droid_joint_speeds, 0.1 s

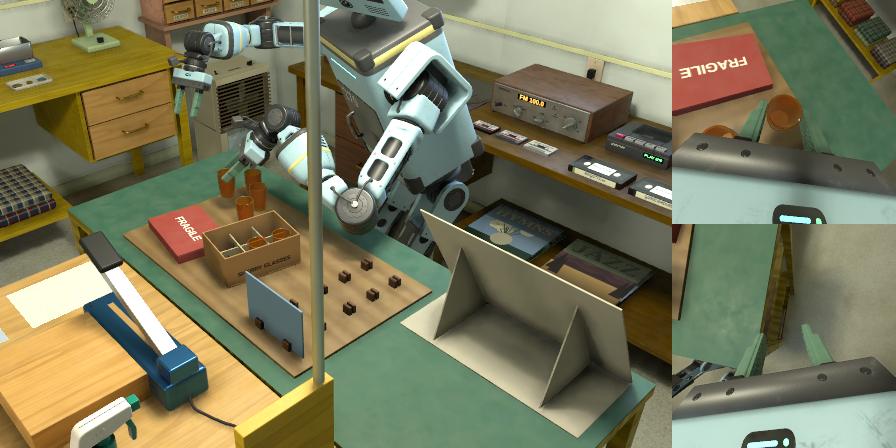R joints 85 68 -56 108 -95 70 -5, 532 -325 131, 38 33 -87, 66 -75 0, 50. L joints 68 27 -52 125 -155 91 45, 510 70 111, 66 -25 -70, -35 -94 1, 45. Torso joints 435. Base. Camera 874 1667 966, -33 -78 -53, -92 39 0

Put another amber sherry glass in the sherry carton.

[0.01, -0.01, 0.00, 0.01, -0.01, 0.01, 0.02, 0.55, 0.13, 0.39, 0.42, 0.10, 0.64, -0.10, -0.33, 0.66, 0.000, 0.000, 0.000, 0.00]
